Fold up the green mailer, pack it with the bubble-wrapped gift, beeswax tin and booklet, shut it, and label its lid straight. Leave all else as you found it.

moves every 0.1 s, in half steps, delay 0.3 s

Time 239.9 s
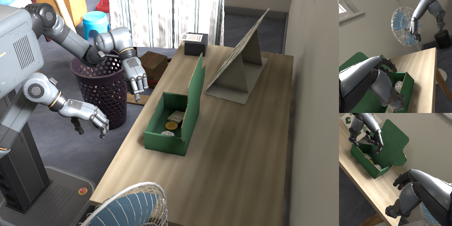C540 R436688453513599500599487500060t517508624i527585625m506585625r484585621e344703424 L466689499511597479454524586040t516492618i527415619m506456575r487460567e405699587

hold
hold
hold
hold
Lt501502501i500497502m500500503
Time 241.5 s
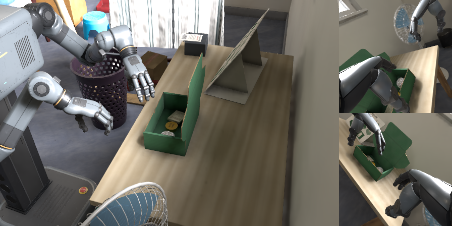C540 R438688455514599500599486502060t517508624i527585625m506585625r484585621e347703424 L467689501512597479452524585096t517513622i529396624m506394625r482396622e404699589

R542510540503482494500 L549484539487502493500t500490502i499509501m500510500r501510500
R565514562503472492500t500505500i500496500m500495500r500495500 L575476558480506488500t500489502i499510500m500511500r501511500
R574518570503468492500t500504500i500496500m500495500r500495500 L585474565478506488500t500490500i499506498m500511499r501511500
R571518570503468492500t500504500i500495500m500495500r500495500 L585474565483504491500t500489500m500511500r501511500
R570518566504468490500t500504500i500495500m500495500r500495500 L582472562489504494500t499489500i500504499m500511500r501511500
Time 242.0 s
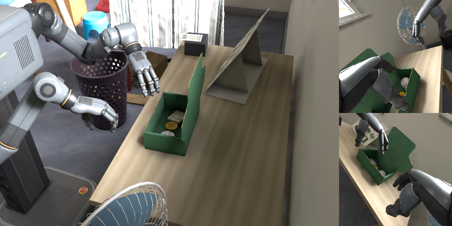C540 R444690461516599503598484511053t517512624i527582625m506581625r484581621e349703425 L474687506515595473454531584087t517507624i528405627m506400625r483400621e403699590

R570518566506468489500t500504500i499494500m500495500r500495500 L582470559497504497500t499488500i499509500m500512500r501511500e548468498
R571518568504468490500t500504500i499494500m500495500r500495500 L584470558506504503500t500489500i499513500m500512500r501511500
R572518569504468490500t500504500i499494500m500495500r500495500 L585470557515504507500t500490500i499511500m500512500r501512500
R572518569504468490500t500504500i499494500m500495500r500495500 L587470555524504510500t500491500i499512500m500512500r501512500
R571516568504468490500t499504500i499494500m500495500r500494500 L587470552528504512500t500491500i499512500m500512500r501512499
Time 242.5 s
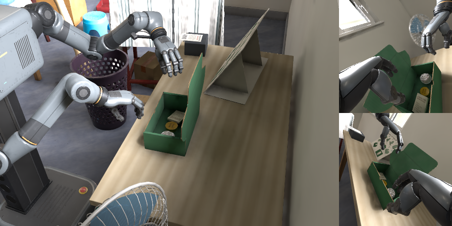C540 R462694478521597511590476536042t517517624i526576625m506574625r485574621e362700429 L495680522519591462460542582061t517492624i527413625m506415625r484415621e410693592

R571516568506468489500t499504500i499494500m500495500r501494500e561462519 L585470554529504513500t500491500i499511500m500506500r501506499
R557514556504474490500t500505500i499493500m500495500r501494500e552458505 L567476544525502512500t500491500i499506500m500505500r500505500
R529506527t500505500i499493500m500495500r501494500e527474496 L534486523t500498499i500502499m500502499r500502500
Rt500505500i499493500m500495500r501494500 Lt501490497i499507498m500505498
R496498499501500499500t500505500i499493500m500495500r501494500 L496498501501498499500t500498500i500501500m500501500
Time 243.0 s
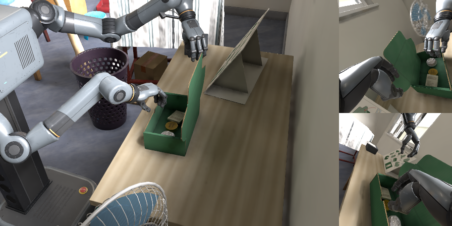C540 R483699499524595522571467562026t517523624i525566625m506566625r486565621e378691434 L521672539506599485461517591027t517477624i525433625m506433625r486433621e432669589

Rt500505500i499493500m500495500r501494500 L497500500t500494499i500503500m500501500
Rt500505500i499493499m500495500r501494500 Lt501490498i500505499m500502500
Rt500505500m500494500r500494500 Lt500502500i500498500m500499500
Rt500506500m500494500
R501500499t500506500m500495500 L500500497t499507502
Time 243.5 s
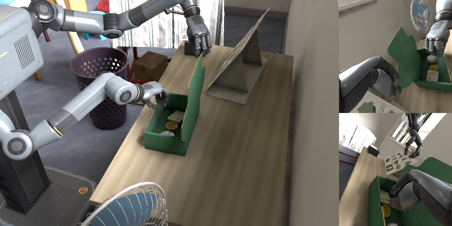C540 R485699501525594523569466564010t517530624i524555625m506559625r487556621e382688434 L523671541505599488461513591016t517469623i525438624m506436624r486435621e436663587

Rt500506500
Rt500506500
Rt500503499i500499500m500499499
Rt501511496i499494498m500497498
R500500500t502520492i499488495m500494497
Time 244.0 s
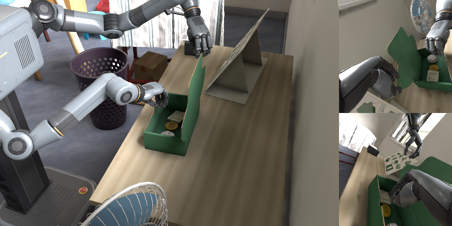C540 R486700501525594523569466564000t517538624i524552624m506551625r487551621e382688434 L523671540505599488461513591020t517471623i525435624m506435624r486435621e436664587

R506512497t503524490i499486494m500493497 L506500497500502500500
R523534495t502515494i499491496m500496498 L524502493
R534552492t502506498i500495498m500499499 L540506489501502501500
R538558491t501499500i500499500m500501500e517486506 L544510488
R538558491e521478499 L544508488500500500500
R537556489e524472499 L543506489
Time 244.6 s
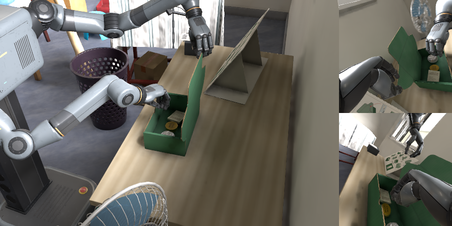C540 R488703500525594523569466564000t516543623i524551625m506550624r487551621e383688435 L526671540505599488461513591020t517471624i525435624m506435624r486435621e437662585

R530550491i500498499m500499500e523474503 L531516492
R518542493e513488507 L514538497
R507534499 L501554501
R501528501 L496558504
R499524499 L494556503
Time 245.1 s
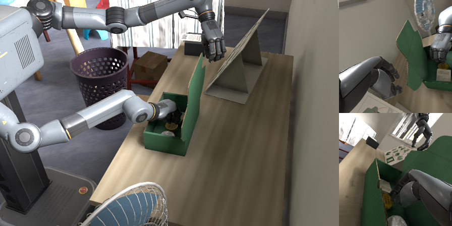C540 R498719497525594523569466564000t516540623i524552625m506551624r487551621e388682436 L537674537504599488462512592020t517471624i525435624m506435624r486435621e444650574

R497530497t501509496i499493497m500497498 L496556501
R499534499t503518492i499487495m500493497 L500548500
Rt503521489i499483492m500491495 L503528500
hold
Rm500492496 L506502500
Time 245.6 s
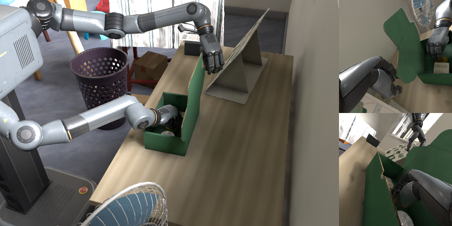C540 R499724497526594524568465564000t516545621i524553625m506551625r487551621e389682437 L536689538505599488462513592020t517471624i525435624m506435624r486435621e441658574

Ri499483492
hold
Rt504519491
hold
L507504499
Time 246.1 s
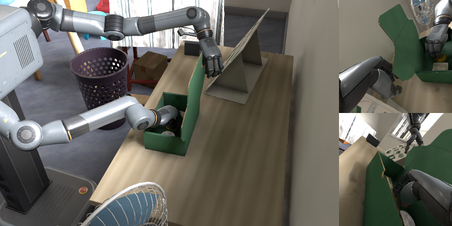C540 R499724497527593524568464564000t516548620i524553625m506551623r487551621e389682438 L536692538505599488462513592020t517471624i525435624m506435624r486435621e441660575

L508506500
L506506500
hold
hold
hold
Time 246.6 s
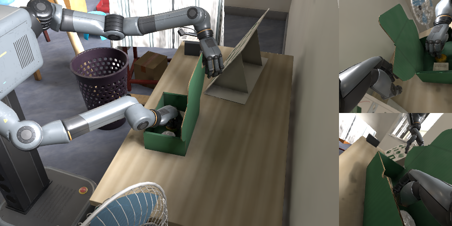C540 R499724497527593524568464564000t516548620i524553625m506551624r487551621e389682438 L536692538505599488462513592020t517471624i525435624m506435624r486435621e441659574

L484506504
L463504508500498500500
L450500509500492500500
L446492502500484500500
L444488488500474503500
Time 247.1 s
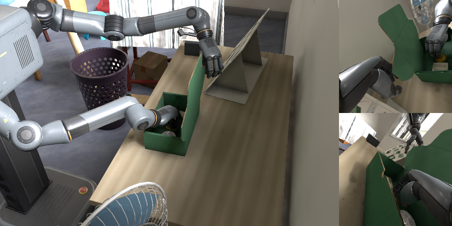C540 R499724497527593524568464564000t516548620i524553625m506551624r487551621e389682438 L535693538505599489462512592020t517471624i525435624m506435624r486435621e440662576

L447482474500466503500
L453480462499464501500
L458482454499464501500
L454484458500472500500i500500501
L445482469500482500500i500499501
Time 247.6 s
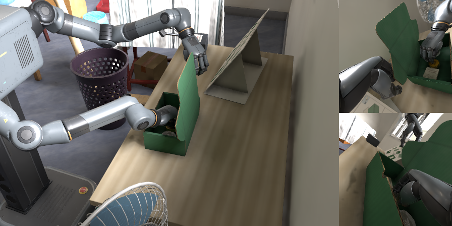C540 R499724497527593524568464564000t516548620i524553625m506551623r487551621e389682438 L519690537507599490444512582020t517471624i525435624m506435624r486435621e427677590

L431484500
L427486529500504500500i500498500
L456492526
L490500510i500499500
hold
